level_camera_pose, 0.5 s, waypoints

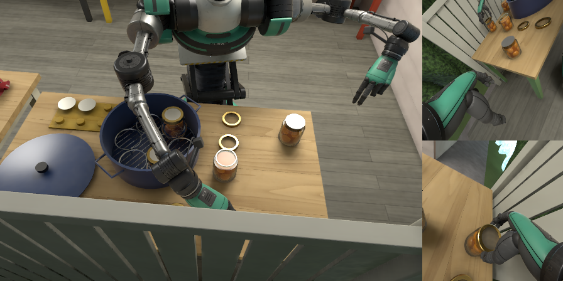R 23 745 302, 1 100 0, 90 -1 -43, 68, tips 16 7 124, 24 89 125, 6 89 125, -10 43 56, -22 42 51. L 548 714 739, -1 100 0, 59 0 81, 83, tips 15 2 124, 24 -96 126, 6 -95 125, -10 -41 66, -21 -39 60. Base. Camera 854, 2 81 59, 100 -2 0
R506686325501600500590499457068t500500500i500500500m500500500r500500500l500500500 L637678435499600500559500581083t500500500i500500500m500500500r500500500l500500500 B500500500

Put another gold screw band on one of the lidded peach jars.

R506687325501600500590499457053t499513500i500493501m500494500 Lm500499501
